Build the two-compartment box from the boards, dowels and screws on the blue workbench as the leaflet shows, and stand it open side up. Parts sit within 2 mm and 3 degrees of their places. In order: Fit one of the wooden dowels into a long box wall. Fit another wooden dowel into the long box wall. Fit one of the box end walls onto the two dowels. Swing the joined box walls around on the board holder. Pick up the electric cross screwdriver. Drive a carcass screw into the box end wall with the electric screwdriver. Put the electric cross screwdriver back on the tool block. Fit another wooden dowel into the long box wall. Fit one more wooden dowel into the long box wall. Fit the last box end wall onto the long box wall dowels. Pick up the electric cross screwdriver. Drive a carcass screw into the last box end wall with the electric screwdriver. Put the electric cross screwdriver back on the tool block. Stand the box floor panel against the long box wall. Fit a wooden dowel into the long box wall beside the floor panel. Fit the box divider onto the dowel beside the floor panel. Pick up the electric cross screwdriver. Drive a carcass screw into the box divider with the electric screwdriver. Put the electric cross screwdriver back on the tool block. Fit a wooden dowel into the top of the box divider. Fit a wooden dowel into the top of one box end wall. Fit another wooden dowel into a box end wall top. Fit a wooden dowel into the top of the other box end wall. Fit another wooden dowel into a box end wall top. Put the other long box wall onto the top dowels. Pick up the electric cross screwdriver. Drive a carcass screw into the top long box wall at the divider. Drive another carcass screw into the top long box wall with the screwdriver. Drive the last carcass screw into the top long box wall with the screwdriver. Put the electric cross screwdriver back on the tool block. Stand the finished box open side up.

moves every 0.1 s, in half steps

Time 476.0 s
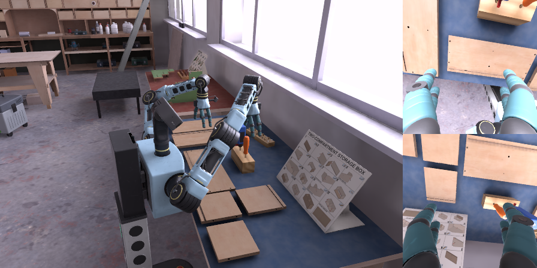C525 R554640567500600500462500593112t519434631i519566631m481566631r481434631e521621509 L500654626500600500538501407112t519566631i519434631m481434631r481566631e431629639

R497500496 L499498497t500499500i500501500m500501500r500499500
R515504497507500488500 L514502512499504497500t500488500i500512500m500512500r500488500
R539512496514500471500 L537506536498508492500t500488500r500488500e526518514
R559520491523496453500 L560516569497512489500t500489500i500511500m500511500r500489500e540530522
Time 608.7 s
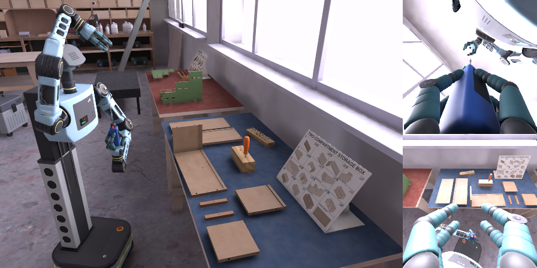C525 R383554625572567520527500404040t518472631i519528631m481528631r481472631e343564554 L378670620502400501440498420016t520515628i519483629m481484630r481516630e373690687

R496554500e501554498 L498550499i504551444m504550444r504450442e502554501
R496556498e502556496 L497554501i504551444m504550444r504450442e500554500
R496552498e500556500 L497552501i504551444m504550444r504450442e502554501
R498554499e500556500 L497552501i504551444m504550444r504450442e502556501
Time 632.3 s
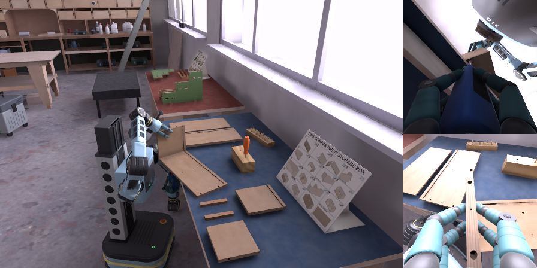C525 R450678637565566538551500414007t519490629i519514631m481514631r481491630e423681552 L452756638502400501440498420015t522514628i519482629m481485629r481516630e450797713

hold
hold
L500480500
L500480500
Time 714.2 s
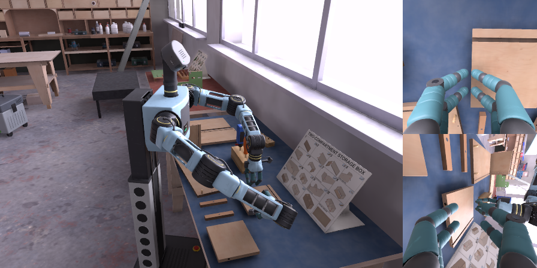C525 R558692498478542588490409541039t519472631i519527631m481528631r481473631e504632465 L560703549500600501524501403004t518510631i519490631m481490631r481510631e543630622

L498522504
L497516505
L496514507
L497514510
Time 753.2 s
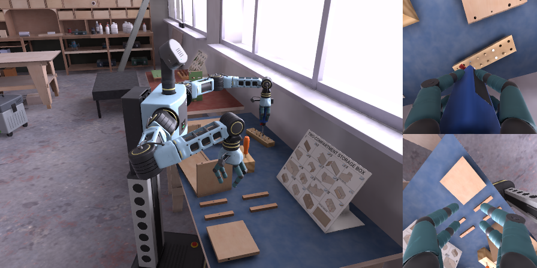C525 R524650478500600500412500547036t519474630i519526631m481525631r481474631e454616455 L597672682501600500507500600015t519515628i519484630m481482630r481518630e520618691

Lt498464476i501551443m501552444r501448445
L497496501i501551443m501552444r501448445
L497486501i501551443m501552444r502448445
L497476501i501551443m502552443r502448444
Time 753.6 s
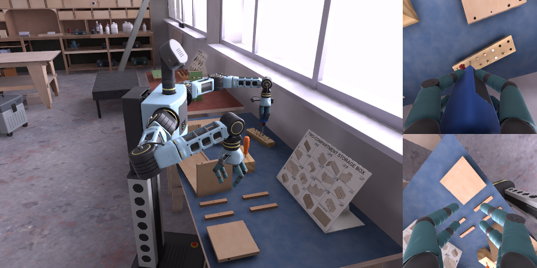C525 R525650478500600500412500547036t519474630i519526631m481525631r481474631e454616455 L597672682500600500507500600015t519515629i519484630m481482630r481518630e520618691

L496464498i501551443m502552443r502448444
L496460498i502551443m502552444r502448445
L496458498i502551443m502552444r502448445
L498458499i502551443m502552444r502448445
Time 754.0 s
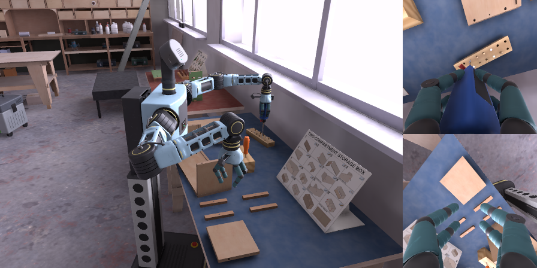C525 R525650478500600500412500547036t519474630i519526631m481525631r481474631e454616455 L597666682501600500507500600015t519515629i519484630m481482630r481518630e520616691

L496452498i502551443m502552444r502448445
L498446499i502551443m502552444r502448445
L496444500i502551443m502552444r502448445
L496452500i502551443m502552443r502448444
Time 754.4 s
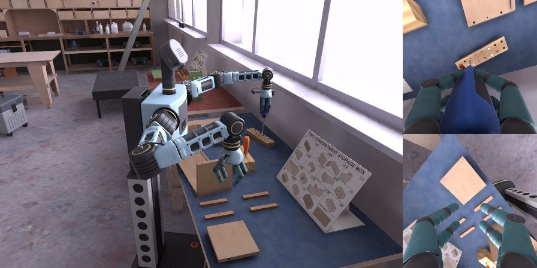C525 R525650478500600500412500547036t519474630i519526631m481525631r481474631e454616455 L597659682501600500507500600015t519515629i519484630m481482630r481518630e520614690

L496466498i502551443m502552443r502448444
Li502551443m502552443r502448444
Li502551443m502552443r502448444
Li502551443m502552443r502448444
Li502551443m502552443r502448444
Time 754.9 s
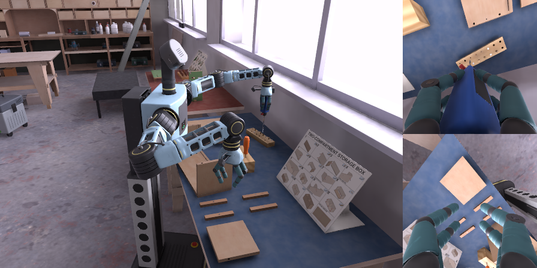C525 R525650478500600500412500547036t519474630i519526631m481525631r481474631e454616455 L597655682501600500507500600015t519515629i519484630m481482630r481518630e521613690

Li502551442m502552443r502448444
Li502551442m502552443r502448444
Lt497464476i502551442m502552443r502448444
Li502551442m502552443r502448444
Lt498464476i502550442m502552443r502448444
Li502550443m502552443r502448444
Li502550443m502552443r502448444
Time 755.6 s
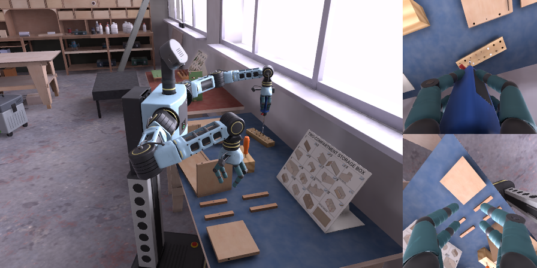C525 R525650478500600500412500547036t519474630i519526631m481525631r481474631e454616455 L597655682501600500507500600016t519516629i519484630m481482630r481518630e521613690

Li502550443m502552443r502448444 B499499500
Li502550443m502552443r502448444 B494495500
Li502550443m502552443r502448444 B487490500
Li502550443m502552443r502448444 B480484500
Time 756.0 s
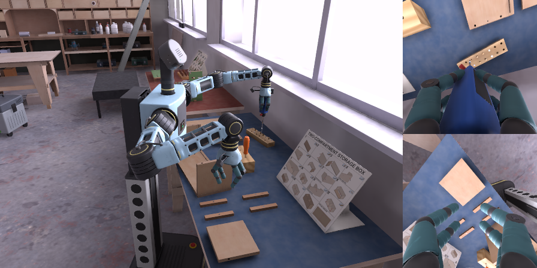C525 R522650476500600500412500547036t519474630i519526631m481525631r481474631e451616453 L594656680500600500507500600016t519516629i519484630m481482630r481518630e518613688

Li502550443m502552443r502448444 B474479500
Li502550443m502552443r502448444 B468473500
Li502550443m502552443r502448444 B462469500
Li502550443m502552443r502448444 B457465500
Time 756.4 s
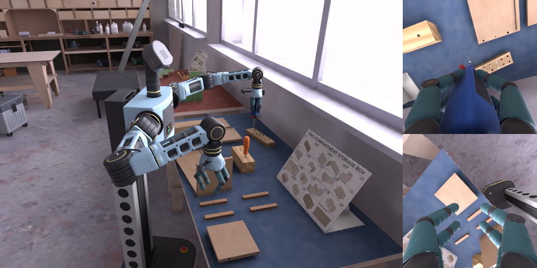C525 R508650468500600500412500547036t519474630i519526631m481525631r481474631e437617444 L580655672500600500507500600016t519516629i519484630m481482630r481518630e504613680

Li502550443m502552443r502448444 B453462501
Li502550443m502552443r502448444 B450458501
Li502550443m502552443r502448444 B447456500
Li502550443m502552443r502448444 B445454500
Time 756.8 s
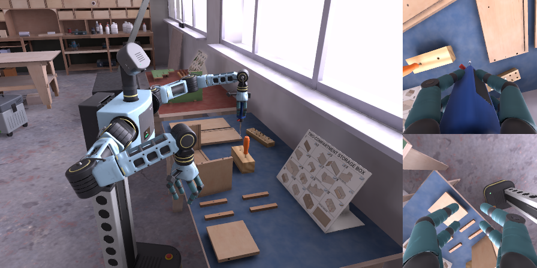C525 R482650452500600500411500546036t519474630i519526631m481525631r481474631e415616430 L554655656500600500507500600016t519516629i519484630m481482630r481518630e481613666

Li502550443m502552443r502448444 B443453500
Li502550443m502552443r502448444 B443453500
Li502550443m502552443r502448444 B443454500
L497496501i502550443m502552443r502448444 B445455501
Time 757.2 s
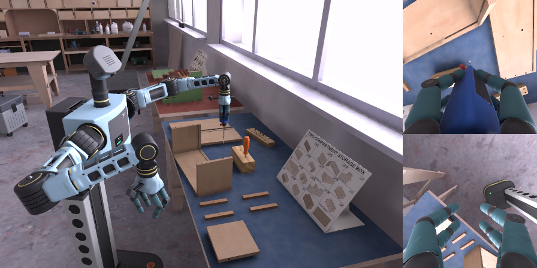C525 R456650435500600500411500546036t519474630i519526631m481525631r481474631e389616414 L527655640501600500507500600016t519516629i519484630m481482630r481518630e455613649

Li502550443m502552443r502448444 B447457501
Li502550443m502552443r502448444 B450459500
Li502550443m502552443r502448444 B454462500
Li502550443m502552443r502448444 B459466500
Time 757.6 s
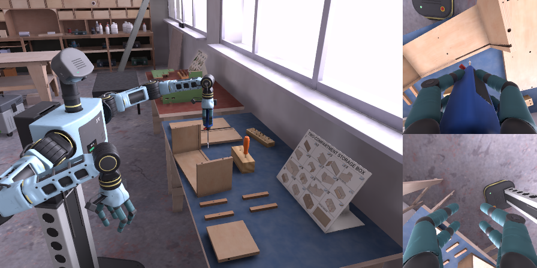C525 R433650421500600500411500546036t519474630i519526631m481525631r481474631e366616400 L505655626501600500507500600016t519516629i519484630m481482630r481518630e432613635

Li502550443m502552443r502448444 B464470500
Li502550443m502552443r502448444 B469474500
Li502550443m502552443r502448444 B475479500
Li502550443m502552443r502448444 B481485500
